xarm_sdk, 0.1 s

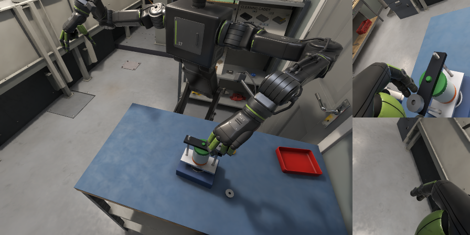R 438 -375 271, -1 0 -100, 92 -39 -1, 96, tips 15 -12 123, 24 105 124, 6 106 125, -10 40 66, -21 39 60. L 513 383 203, -1 1 -100, -88 47 1, 37, tips 15 -21 124, 24 -73 125, 6 -73 125, -10 -40 66, -22 -39 59. Base. Camera 829 422 639, -57 -37 -74, -57 82 2
right.set_servo_cartesian([437.7, -375.1, 270.9, -179.5, 0.1, 67.1])
right.set_gripper_position(850)
right.move_thumb(15.1, -12.3, 123.0)
right.move_index(23.9, 105.4, 124.4)
right.move_middle(6.1, 106.3, 125.3)
right.move_ring(-9.9, 39.7, 66.2)
right.move_little(-21.4, 39.2, 59.6)
left.set_servo_cartesian([512.9, 383.3, 203.1, 179.4, 0.1, -118.3])
left.set_gripper_position(328)
left.move_thumb(14.7, -20.9, 124.1)
left.move_index(23.8, -72.9, 125.2)
left.move_middle(6.5, -73.1, 125.1)
left.move_ring(-9.5, -40.5, 65.6)
left.move_little(-21.5, -38.9, 59.2)
base.move(0.0, 0.0, 0.0)

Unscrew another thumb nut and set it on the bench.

right.set_servo_cartesian([437.6, -375.3, 270.9, -179.5, 0.0, 67.1])
right.move_thumb(14.9, -12.0, 123.1)
right.move_index(23.1, 105.6, 124.3)
right.move_ring(-9.9, 39.8, 66.1)
right.move_little(-21.2, 38.5, 60.1)
left.set_servo_cartesian([513.3, 383.3, 202.5, 179.7, -0.3, -141.5])
left.move_thumb(14.6, -20.6, 124.1)
left.move_ring(-9.6, -39.9, 65.6)
left.move_little(-21.3, -38.9, 59.0)
